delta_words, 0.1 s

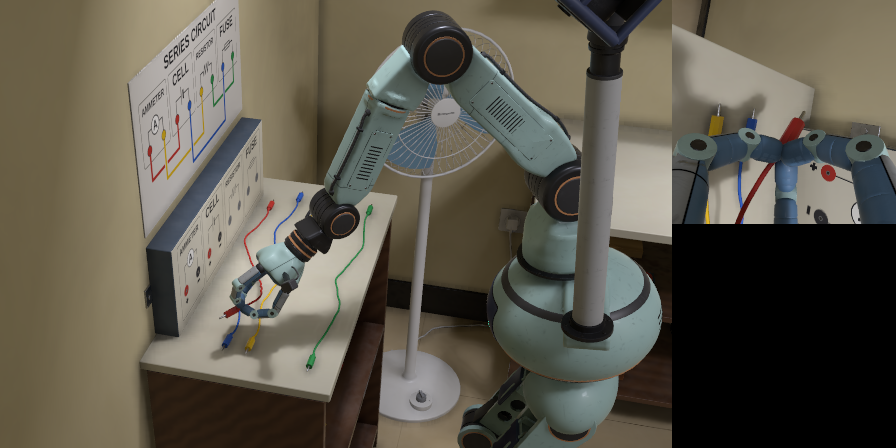R -157 1033 1326, -69 67 -27, -70 -54 47, 1, tips 0 -9 132, 5 3 130, -8 6 133. Base. Camera 1122, 1 54 84, 100 -2 0

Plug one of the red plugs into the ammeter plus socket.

R away 11 tipaway 3 cw 11 tipleft 4 close 1t500511492i489494491m514490487 B500500500
